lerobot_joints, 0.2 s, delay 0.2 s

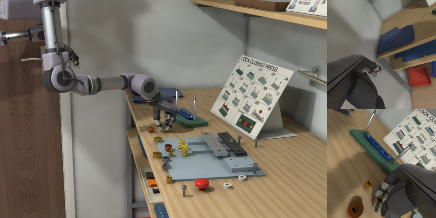R joints -8 13 96 15 -49 -4, 439 -338 23, 3 0 -100, 100 8 3, 7, tips 15 36 124, 22 59 125, 5 56 125, -11 40 64, -27 37 57. L joints -34 33 137 11 -63 26, 320 340 175, 0 0 -100, -100 0 0, 96, tips 15 12 123, 26 -105 124, 5 -106 125, -16 -106 122, -40 -102 103. Torso joints 605. Base. Camera -569 -1768 589, 55 79 -27, 82 -57 1
{"right_j1.pos": -8.3, "right_j2.pos": 12.8, "right_j3.pos": 96.0, "right_j4.pos": 15.3, "right_j5.pos": -48.8, "right_j6.pos": -4.5, "right_grip.pos": 7, "right_thumb_x.pos": 15.3, "right_thumb_y.pos": 35.5, "right_thumb_z.pos": 123.5, "right_index_x.pos": 21.5, "right_index_y.pos": 59.1, "right_index_z.pos": 125.3, "right_middle_x.pos": 5.0, "right_middle_y.pos": 56.4, "right_middle_z.pos": 125.1, "right_ring_x.pos": -11.3, "right_ring_y.pos": 39.7, "right_ring_z.pos": 63.6, "right_little_x.pos": -27.0, "right_little_y.pos": 37.4, "right_little_z.pos": 56.8, "left_j1.pos": -33.9, "left_j2.pos": 32.8, "left_j3.pos": 136.8, "left_j4.pos": 11.4, "left_j5.pos": -63.5, "left_j6.pos": 26.2, "left_grip.pos": 100, "left_thumb_x.pos": 15.0, "left_thumb_y.pos": 12.0, "left_thumb_z.pos": 123.1, "left_index_x.pos": 25.9, "left_index_y.pos": -105.4, "left_index_z.pos": 124.4, "left_middle_x.pos": 5.0, "left_middle_y.pos": -106.2, "left_middle_z.pos": 125.3, "left_ring_x.pos": -16.1, "left_ring_y.pos": -106.4, "left_ring_z.pos": 121.7, "left_little_x.pos": -39.7, "left_little_y.pos": -102.0, "left_little_z.pos": 103.2, "t1.pos": 604.9, "forward.pos": 0.0, "left.pos": 0.0, "turn_left.pos": 0.0}

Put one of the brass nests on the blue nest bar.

{"right_j1.pos": -4.9, "right_j2.pos": 14.0, "right_j3.pos": 100.9, "right_j4.pos": 18.5, "right_j5.pos": -56.7, "right_j6.pos": -7.3, "right_grip.pos": 0, "right_thumb_x.pos": 16.0, "right_thumb_y.pos": 46.0, "right_thumb_z.pos": 120.0, "right_index_x.pos": 21.4, "right_index_y.pos": 53.8, "right_index_z.pos": 123.5, "right_middle_x.pos": 5.0, "right_middle_y.pos": 51.5, "right_middle_z.pos": 122.9, "right_ring_x.pos": -11.4, "right_ring_y.pos": 40.1, "right_ring_z.pos": 59.0, "right_little_x.pos": -27.1, "right_little_y.pos": 37.5, "right_little_z.pos": 54.3, "left_j1.pos": -33.7, "left_j2.pos": 32.7, "left_j3.pos": 136.8, "left_j4.pos": 11.4, "left_j5.pos": -63.6, "left_j6.pos": 26.1, "left_grip.pos": 100, "left_thumb_x.pos": 15.0, "left_thumb_y.pos": 12.0, "left_thumb_z.pos": 123.1, "left_index_x.pos": 25.9, "left_index_y.pos": -105.4, "left_index_z.pos": 124.4, "left_middle_x.pos": 5.0, "left_middle_y.pos": -106.2, "left_middle_z.pos": 125.3, "left_ring_x.pos": -16.1, "left_ring_y.pos": -106.4, "left_ring_z.pos": 121.7, "left_little_x.pos": -39.7, "left_little_y.pos": -102.0, "left_little_z.pos": 103.2, "t1.pos": 604.9, "forward.pos": 0.0, "left.pos": -0.2, "turn_left.pos": 0.0}
